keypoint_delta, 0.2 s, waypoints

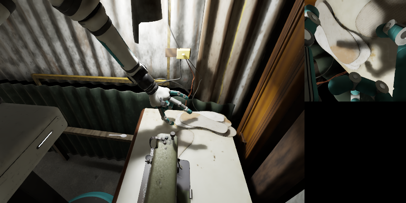R 75 484 515, 61 79 -9, -61 54 58, 99, tips 0 -90 147, 59 -19 147, -12 -17 93, -36 50 147, -85 -28 147. Camera 589, -4 63 78, 100 6 0

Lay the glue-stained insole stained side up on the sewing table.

R529504509488509492500497499t500500500i500500500m500500500r500500500
